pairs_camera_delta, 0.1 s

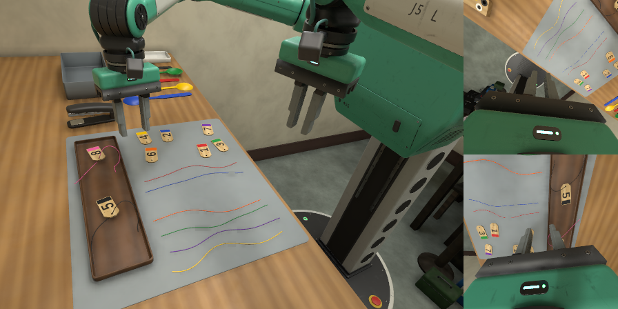R -200 -57 597, -5 85 52, -79 28 -54, 37. L 112 -52 475, -13 79 61, -77 -46 43, 16. Base. Camera 483, 13 -79 -60

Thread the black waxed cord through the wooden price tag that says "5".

R: position x=+19 y=-28 z=+6 rotation rx=+0.2 ry=+0.2 rz=-0.3 | L: position x=+0 y=+0 z=+0 | base forward=+0 left=+0 turn_left=+0.0
